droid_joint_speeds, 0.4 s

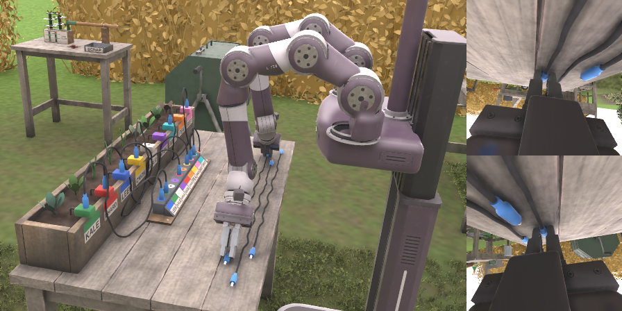R joints 1 58 36 99 -105 44 20, 322 -340 20, 0 -67 -75, 100 -1 0, 12. L joints 1 58 37 97 -104 43 16, 331 344 19, 0 66 -75, -100 1 1, 12. Torso joints 779. Base. Camera 151 1338 716, 16 -91 -39, -98 -20 5

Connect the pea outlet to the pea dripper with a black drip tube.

[0.09, -0.29, -0.02, 0.15, 0.01, -0.16, 0.08, 0.93, -0.09, -0.30, -0.16, 0.23, 0.42, -0.25, -0.14, 0.93, 0.000, 0.000, 0.000, 0.000]
